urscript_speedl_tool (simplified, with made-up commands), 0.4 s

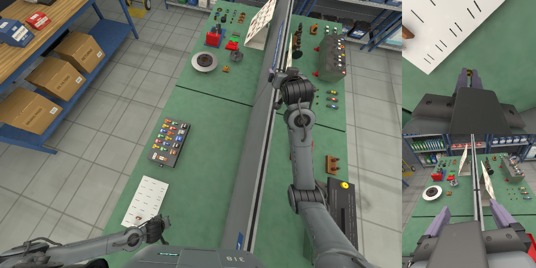R 343 463 450, 23 49 84, 97 -9 -22, 94. L -204 914 -165, 0 100 0, 94 0 34, 12. Base. Camera 974, 0 93 36, 100 0 0

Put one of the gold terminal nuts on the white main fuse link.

right: speedl(in_tool([0.000, 0.000, 0.000, 0.00, 0.00, 0.00]), a=5)
right: rq_move(0)
left: speedl(in_tool([0.231, 0.075, -0.037, -0.01, 0.00, -1.35]), a=5)
left: rq_move(255)
set_base([0.000, 0.000, 0.000])
